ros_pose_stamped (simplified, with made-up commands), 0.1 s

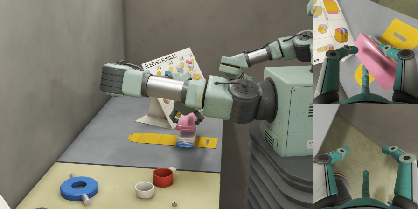R 608 14 127, 51 -48 -72, -34 -88 35, 87, tips 0 -51 147, 44 26 146, -44 26 147. L 488 288 101, 65 -20 -73, -60 -72 -34, 61, tips 0 43 146, 25 -14 144, -37 -22 147. Base. Camera -1050 566 674, 94 -10 -32, -10 -99 -1
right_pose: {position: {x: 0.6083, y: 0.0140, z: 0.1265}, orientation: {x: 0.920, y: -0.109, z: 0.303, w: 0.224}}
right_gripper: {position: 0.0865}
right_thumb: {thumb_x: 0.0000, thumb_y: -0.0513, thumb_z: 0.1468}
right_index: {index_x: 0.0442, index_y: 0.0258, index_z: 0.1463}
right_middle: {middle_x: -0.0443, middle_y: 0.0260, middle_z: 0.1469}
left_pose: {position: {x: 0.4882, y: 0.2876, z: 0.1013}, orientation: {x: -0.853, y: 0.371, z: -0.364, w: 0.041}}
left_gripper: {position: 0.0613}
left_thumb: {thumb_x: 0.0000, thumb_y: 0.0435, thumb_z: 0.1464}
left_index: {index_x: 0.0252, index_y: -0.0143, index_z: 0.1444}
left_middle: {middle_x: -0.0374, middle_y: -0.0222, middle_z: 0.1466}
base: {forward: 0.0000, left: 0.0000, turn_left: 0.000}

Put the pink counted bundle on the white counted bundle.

right_pose: {position: {x: 0.6082, y: 0.0142, z: 0.1265}, orientation: {x: 0.920, y: -0.109, z: 0.303, w: 0.224}}
right_gripper: {position: 0.0863}
right_thumb: {thumb_x: 0.0000, thumb_y: -0.0516, thumb_z: 0.1461}
right_index: {index_x: 0.0442, index_y: 0.0259, index_z: 0.1462}
right_middle: {middle_x: -0.0448, middle_y: 0.0258, middle_z: 0.1466}
left_pose: {position: {x: 0.4884, y: 0.2878, z: 0.0827}, orientation: {x: -0.854, y: 0.370, z: -0.364, w: 0.043}}
left_gripper: {position: 0.0462}
left_thumb: {thumb_x: 0.0000, thumb_y: 0.0333, thumb_z: 0.1445}
left_index: {index_x: 0.0254, index_y: -0.0143, index_z: 0.1443}
left_middle: {middle_x: -0.0275, middle_y: -0.0088, middle_z: 0.1436}
base: {forward: -0.0001, left: 0.0001, turn_left: 0.000}
